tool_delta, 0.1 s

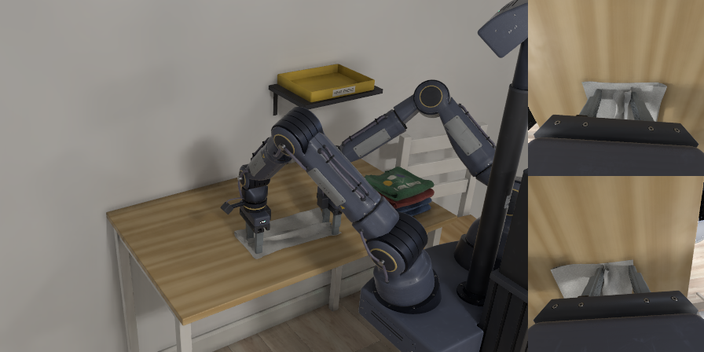R 220 971 1520, 0 100 0, 42 0 -91, 46. L -11 971 1422, 0 100 1, -41 -1 91, 52. Base. Camera 985, 1 47 88, 100 -2 0

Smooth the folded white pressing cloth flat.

R500501501500500500500 L500497502501500500499
